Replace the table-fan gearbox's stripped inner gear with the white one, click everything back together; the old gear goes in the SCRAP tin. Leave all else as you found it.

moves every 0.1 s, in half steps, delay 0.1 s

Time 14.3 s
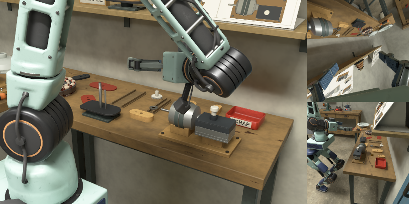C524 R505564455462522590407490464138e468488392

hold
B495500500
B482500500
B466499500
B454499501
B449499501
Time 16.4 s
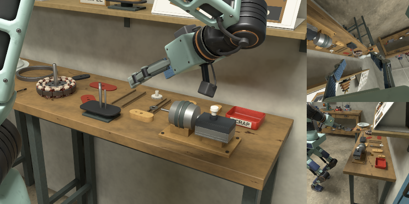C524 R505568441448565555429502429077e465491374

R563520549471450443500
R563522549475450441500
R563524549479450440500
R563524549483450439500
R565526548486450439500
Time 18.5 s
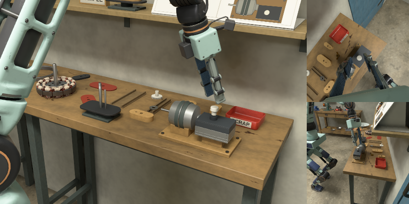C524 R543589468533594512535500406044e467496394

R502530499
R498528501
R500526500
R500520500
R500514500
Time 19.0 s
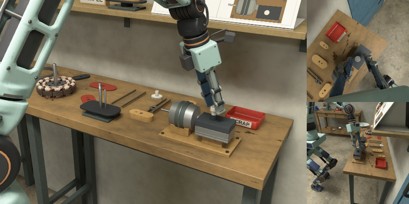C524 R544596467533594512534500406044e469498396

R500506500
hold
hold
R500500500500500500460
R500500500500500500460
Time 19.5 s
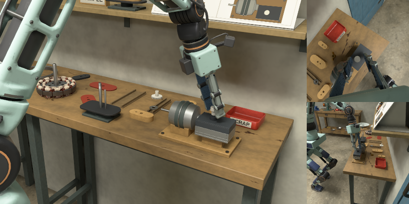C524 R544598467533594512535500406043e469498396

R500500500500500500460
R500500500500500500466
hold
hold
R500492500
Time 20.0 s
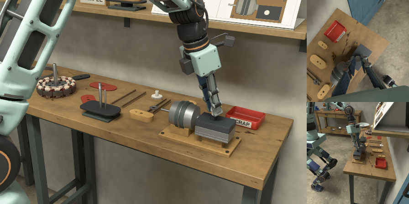C524 R544598467533594512535500406020e469498396

R500476500
R500468500e497494487
R499474498
R502486499
hold
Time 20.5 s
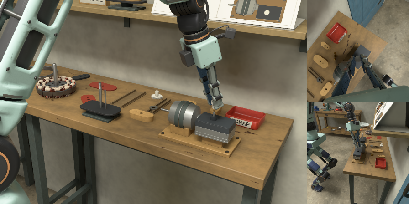C524 R544592467533594512535500406020e468497394

hold
hold
hold
R516496510
R535496520
R561516533
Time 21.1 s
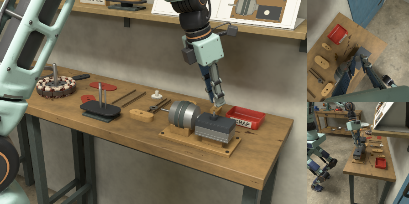C524 R547591469533594512535500406020e471499396

R577538543
R583558548
R577570543
R563584536
R548592528
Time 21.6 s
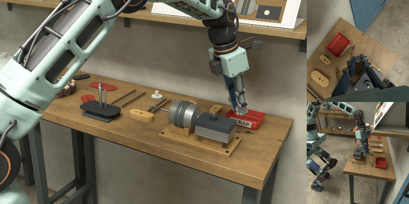C524 R567607480532594511534499406020e488517409

R528580516
R512564508503500497500
R503542503
R498526501
R497512500
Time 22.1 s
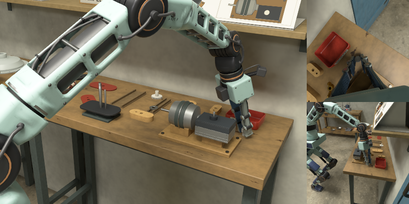C524 R571622482533593512534500406020e492525413

hold
hold
R498504501498500501540
R498504501498500501540
R500502500500500500540
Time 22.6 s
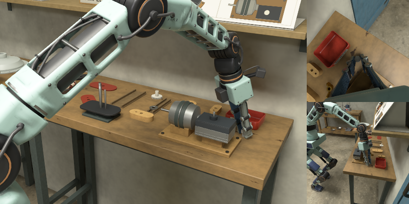C524 R571623482533594512535499406029e492525414

R500494500501500502540
R500478500500500500534
R500458500500502500500
R496438493500516500500e486480493
R493428482500534500500
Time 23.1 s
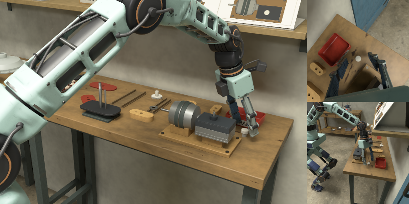C524 R571615482534594511530500405076e491522412

R478424467500550500500
R459428453500558500500
R442438457498556501500
R429452470498556501500
R416470476498558501500
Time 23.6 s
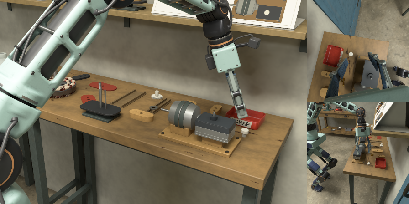C524 R559597472535593494481501402076e477511412

R410484476498556501500
R434506479497544500500
R466526487497526500500
R488526492497512503500
hold
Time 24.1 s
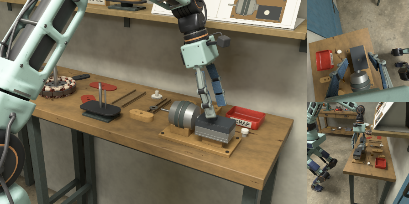C524 R544598468531593482449500414076e470508415

hold
hold
hold
R500512503
R500524503
R501530502500502500500
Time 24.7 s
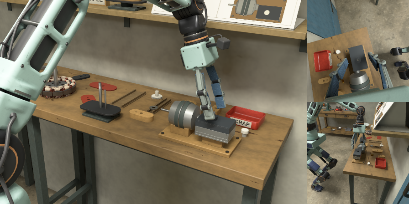C524 R544600468530593482449500414076e470509416

R500526500
R500520500
R500514500
hold
R500502500
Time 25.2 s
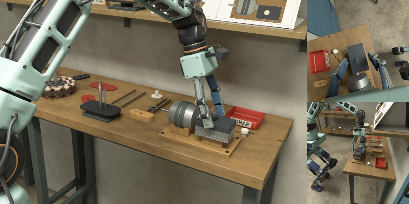C524 R544606468530593481449500414076e471510417

hold
hold
R500500500500500500460
R500500500500500500460
R500500500500500500460
R500500500500500500460
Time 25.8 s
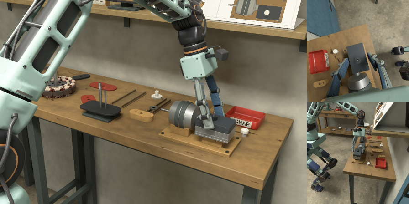C524 R544606468530593482449500414059e471510417

R500500500500500500460
R500500500500500500490
R500490500500500500490
R500474500500500500490
R500454500
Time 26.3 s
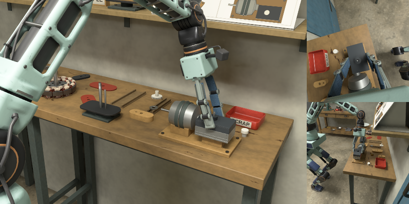C524 R544604468531593482449500414059e470509416

R500448500e500488484
R497452503
R490452503
R469454510
R446458519
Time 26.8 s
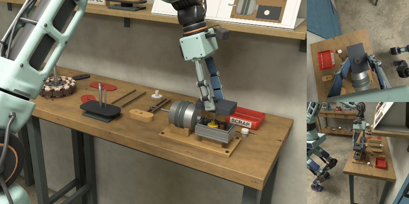C524 R542590469530594482449500414059e468506413

R423464527
R410474532
R404482535
R403490533
R403500533
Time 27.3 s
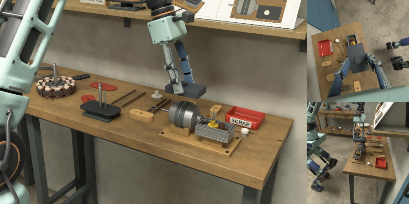C524 R518583478531593482449500414059e457501413

R403514533
R412534531
R423558527
R439578524501498502500
R458592519
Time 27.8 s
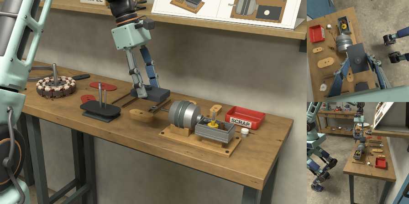C524 R495595486531593482449500414059e450502418

R479596515e509528534
R493598514e516532536
R500586510
R501566504
R501544502
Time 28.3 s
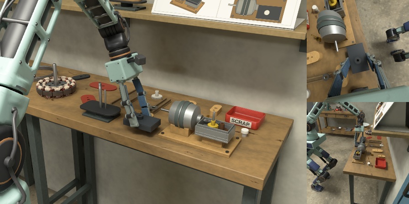C524 R493619489530593482449500414059e453510427

R501528502
R500514500
hold
hold
R500506500500500500514
hold
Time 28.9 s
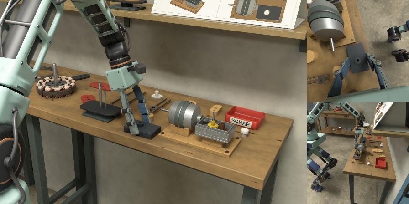C524 R493622489530594482449500414059e453511428

hold
R500500500
hold
hold
R500490500
R500472500
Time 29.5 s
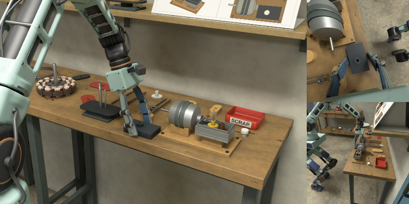C524 R493623489530594482449500414073e453511428

R502450499500494500500
R507430496500484500500
R522418489500472500500
R543412483500464500500
R562418475500462500500
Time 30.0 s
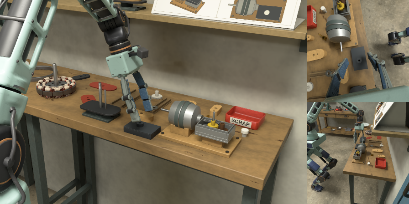C524 R496606487533594487463500407073e452502417

R578432469500462500500
R590448462499462498500
R596460460499460498500
R596468460500460500500
R601476459500462500500
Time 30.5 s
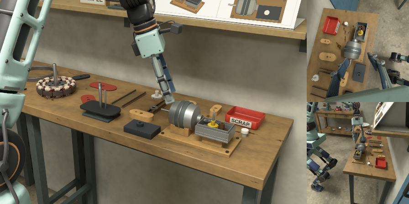C524 R519590478536593500499500400073e457496403

R599488460500462500500
R596502460499460498500e543504467
R576520466499468498500
R544534482500480500500
R515534496500488500500
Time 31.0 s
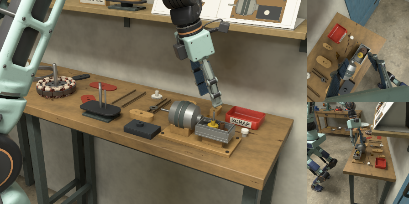C524 R543591468533594511531500405073e467497396

hold
hold
hold
hold
hold
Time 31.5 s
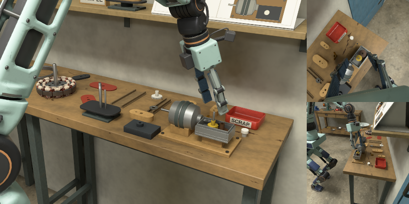C524 R544594468533594512535500406073e467497396

R500512500500500500460
R501526502500500500460
R501530502500500500461
R500526500
R500520500
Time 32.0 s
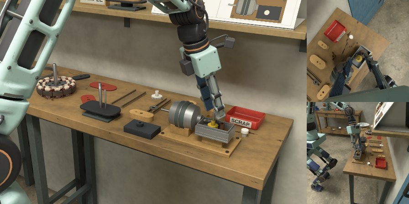C524 R544600468533594512535500406033e469498398

R501514502
R500508500
hold
hold
hold
R500500500500500500468
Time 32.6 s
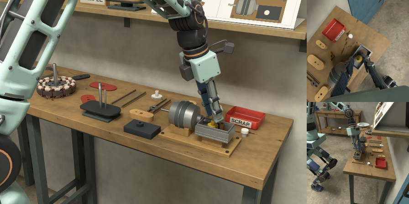C524 R544602468533594512535500406032e469499398

hold
hold
hold
hold
hold
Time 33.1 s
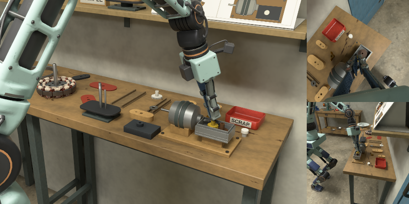C524 R544602468533594512535500406005e469499398

R500490500
R500474500
R502460499
R505452496
R514454486
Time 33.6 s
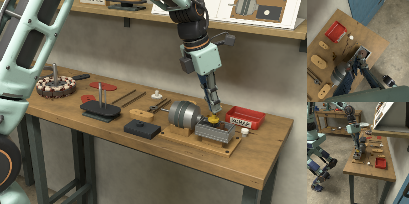C524 R544594467533594512535500406004e467497396

R528460474
R547474459
R564490445
R570516440
R565544444
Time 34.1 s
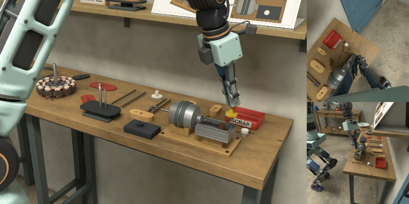C524 R557590456533594512535500406004e471498392

R548568458
R530584473
R513582487
R503566495
R499544498
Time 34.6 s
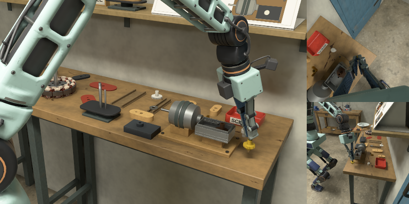C524 R565609449533594512535500406004e480503393

R500526500
R500514500
hold
hold
R498504501500500500513
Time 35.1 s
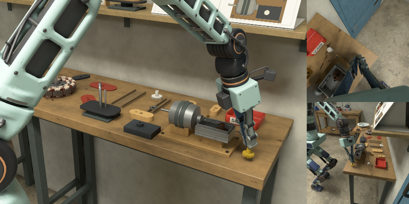C524 R565613449533593512535500406004e481504394

hold
R500504500
hold
R500490500
R500474500e497494487
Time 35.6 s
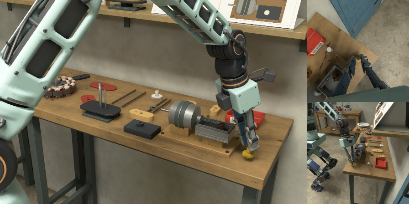C524 R565613449533593512535500406019e480504394

R500460500502498499500
R498456501502492499500
R489458512505478493500
R477462522508464488500
R464466532511454485500
